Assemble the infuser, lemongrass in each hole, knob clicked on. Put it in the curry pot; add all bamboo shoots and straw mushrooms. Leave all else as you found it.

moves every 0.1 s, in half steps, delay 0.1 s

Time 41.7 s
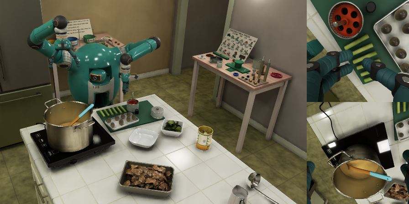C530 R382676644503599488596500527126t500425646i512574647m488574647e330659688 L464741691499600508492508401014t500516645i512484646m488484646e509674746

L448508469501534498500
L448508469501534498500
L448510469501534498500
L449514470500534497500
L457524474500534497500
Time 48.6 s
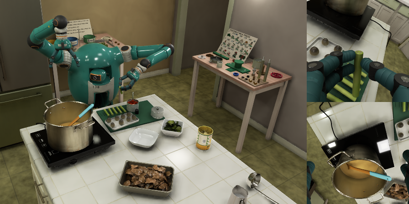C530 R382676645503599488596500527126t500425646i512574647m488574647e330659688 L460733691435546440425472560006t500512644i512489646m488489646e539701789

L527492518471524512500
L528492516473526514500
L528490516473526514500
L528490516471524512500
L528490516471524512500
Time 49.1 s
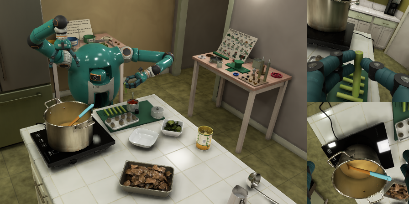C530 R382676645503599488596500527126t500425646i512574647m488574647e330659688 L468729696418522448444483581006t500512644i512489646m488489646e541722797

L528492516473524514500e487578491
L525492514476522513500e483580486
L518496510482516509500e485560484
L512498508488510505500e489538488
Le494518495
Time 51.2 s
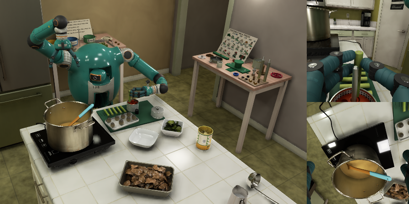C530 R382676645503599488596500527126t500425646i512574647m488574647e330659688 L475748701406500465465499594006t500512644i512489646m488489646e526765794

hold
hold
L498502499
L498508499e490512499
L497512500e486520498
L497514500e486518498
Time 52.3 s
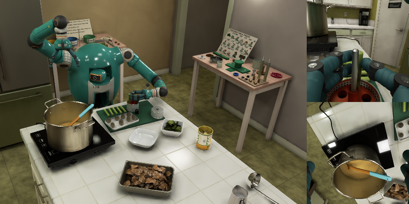C530 R382676645503599488596500527126t500425646i512574647m488574647e330659688 L474755701405500469469499595006t500512644i512489646m488489646e522769793

L500512500500524500500
L502512501500524500500e491500453
L502512501500524500500e483504452
L500510500500524497500e486500451
L499508502500522497500e492492457
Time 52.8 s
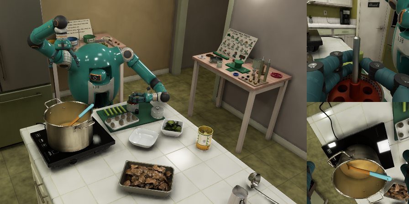C530 R383676645503599488596500527126t500425646i512574647m488574647e330659688 L474758702400500491491499600006t500512644i512489646m488489646e520769781

L499508502500512500500e497494479
hold
L500502500500498500500
hold
hold
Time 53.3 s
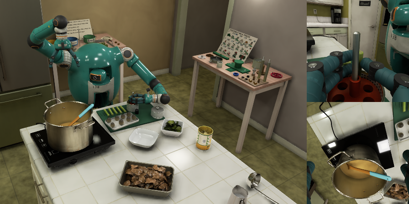C530 R382676645503599488596500527126t500425646i512574647m488574647e330659688 L474759702400500498498499600006t500512644i512489646m488489646e518768776

Lt500493497i500507497m500507497
Lt500498499i500502499m500503499
Lt500501500i500499500m500499500
Lt500502500i500498500m500498500
Lt500502500i500497500m500497500
hold
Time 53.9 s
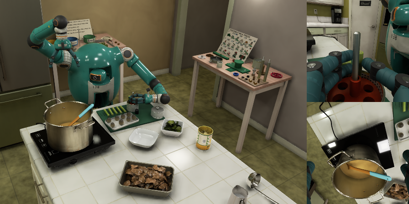C530 R382676644503599488596500527126t500425646i512574647m488574647e330659688 L474759702400500497497499600011t500515645i512487646m488487647e519768776

Li500498500m500497500
Lt500501500i500498500
L500498500
L500488500t500502501
L500472500i500499500
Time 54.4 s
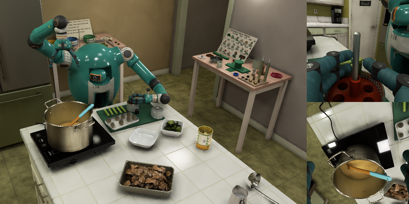C530 R382676644503599488596500527126t500425646i512574647m488574647e330659688 L474759702400500497497499600015t500516645i512485646m488484647e519768776

L500448500
L500430500
L497426500501498498500
L494436498505494497500
L490458494511488493500
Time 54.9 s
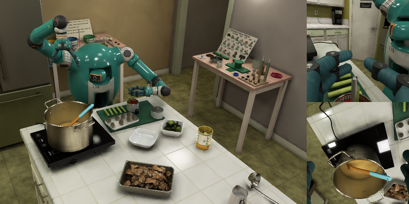C530 R382676644503599488596500527126t500425646i512574647m488574647e330659688 L474745702400501497497499600017t500518646i512484646m488484647e522764775

L487484491518482489500
L482500490522478487500
L481506489523476485500
L479508487521476484500
L479508487521476484500
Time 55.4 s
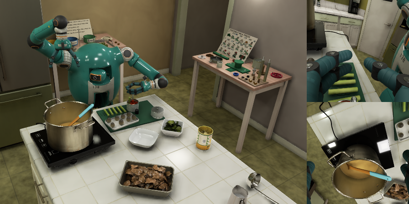C530 R383676644503599488596500527126t500425646i512574647m488574647e330659688 L470740699403514481479484596017t500518646i512484646m488484647e527759780

L479508487523474485500
L479508487523474485500
L480508486521476484500
L478508486523476483500
L478508486524476484500
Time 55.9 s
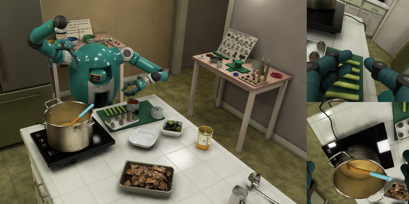C530 R382676645503599488596500527126t500425646i512574647m488574647e330659688 L464743695413534464454470583017t500518646i512484646m488484647e532750783

L478508486523476485500
L478508486521474484500
L479508487521474484500
L480508486523476485500
L479508485524476484500
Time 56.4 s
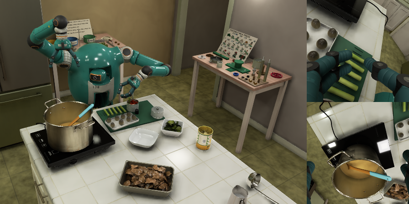C530 R382676645503599488596500527126t500425646i512574647m488574647e330659688 L458746690432557454429463560017t500518646i512484646m488484647e536737778

L478510486524474484500
L478512486523474485500
L480514486523476485500
L482516487524476484500
L482518487524474484500
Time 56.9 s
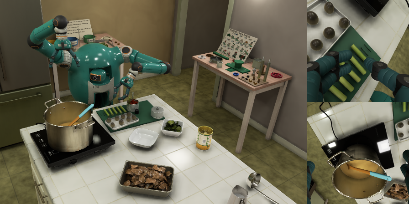C530 R382676645503599488596500527126t500425646i512574647m488574647e330659688 L453749687450574455414464535017t500518646i512484646m488484647e533727764

L479520487521474484500
L479520487521476484500
L482518487524476484500
L482518487524476484500
L480520486521476484500
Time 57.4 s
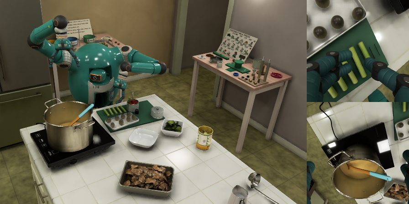C530 R382676645503599488596500527126t500425646i512574647m488574647e330659688 L449755683473589464404473506017t500518646i512484646m488484647e523720747

L480520486521476484500
L480518486523476485500
L480518486524476484500
L480520486523476483500
L480520486521476484500
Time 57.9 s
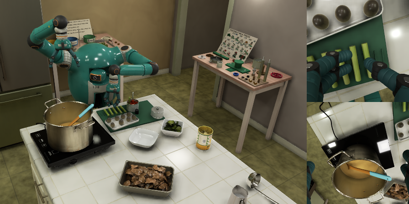C530 R383676645503599488596500527126t500425646i512574647m488574647e330659688 L444761679496599484403492477017t500518646i512484646m488484647e509715732

L482520487521476484500
L482520487521476484500
L483518486520478486500
L488514490515484489500
L492510494508490494500e472488489
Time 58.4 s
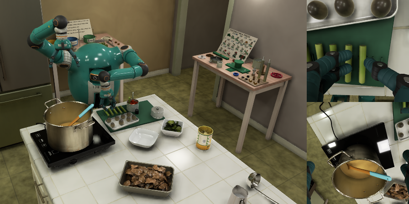C530 R382676644503599488596500527126t500425646i512574647m488574647e330659688 L439766676512599504411513456017t500518646i512484646m488484647e491713722

L497504497504494498500
hold
hold
hold
L500506500
L499512502
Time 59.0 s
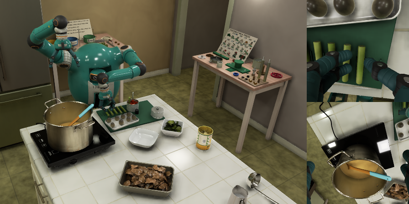C530 R383676644503599488596500527126t500425646i512574647m488574647e330659688 L439767676514599508413516453017t500518646i512484646m488484647e487712721

L499520502500502500500
L497524500
L497524500
L500520500498500499500
L500516500
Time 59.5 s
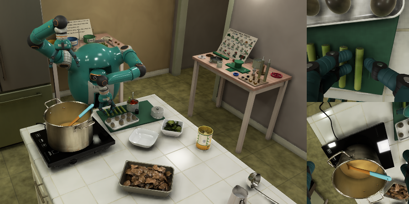C530 R383676644503599488596500527126t500425646i512574647m488574647e330659688 L438772676514599508412516454017t500518646i512484646m488484647e487715721

L500514500
L500512500
L500508500
L500506500
hold
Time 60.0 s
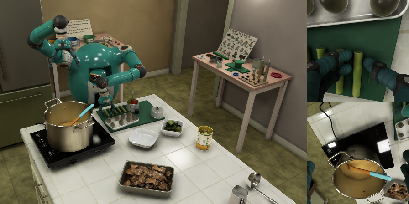C530 R382676645503599488596500527126t500425646i512574647m488574647e330659688 L438775676514599507412515454016t500516645i512484646m488484647e487716721

hold
Lt500497501i500504500m500504500
Lm500505500
Lt500496500i500504500m500505500
Lt500495500i500505500m500505500
Lt500501500i500502500m500500499
Lt500496498i500503498m500504498
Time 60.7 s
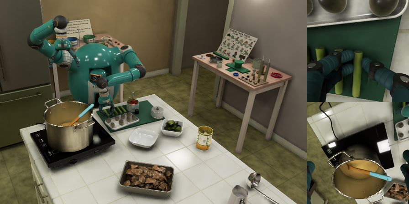C530 R382676645503599488596500527126t500425646i512574647m488574647e330659688 L438775676514599507412515454008t500513646i512487647m488487647e487716721

Lt500491496i500506497m500508497
Lt500487494i500509496m500510496
L502504501500500500500t500488495
hold
L502502501
